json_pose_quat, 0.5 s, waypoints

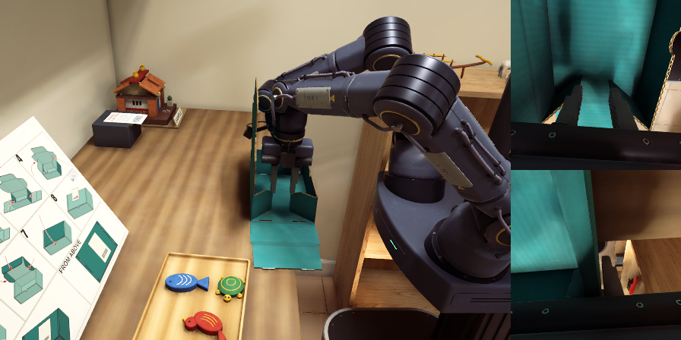R 386 -189 852, -38 1 -92, -3 -100 0, 15. L 443 -10 899, 1 0 -100, -100 6 -1, 33. Base. Camera 568 790 1393, -6 -87 -49, -100 4 5
{"right": {"position": [0.386, -0.189, 0.852], "rotation": [0.003, -0.981, 0.014, 0.194], "gripper": 0.015}, "left": {"position": [0.443, -0.010, 0.899], "rotation": [0.003, -0.686, 0.728, -0.001], "gripper": 0.033}, "base": [0.000, 0.000, 0.000]}

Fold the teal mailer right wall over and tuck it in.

{"right": {"position": [0.381, -0.190, 0.853], "rotation": [0.000, -0.978, 0.013, 0.207], "gripper": 0.008}, "left": {"position": [0.442, -0.009, 0.891], "rotation": [0.003, -0.685, 0.728, 0.001], "gripper": 0.034}}
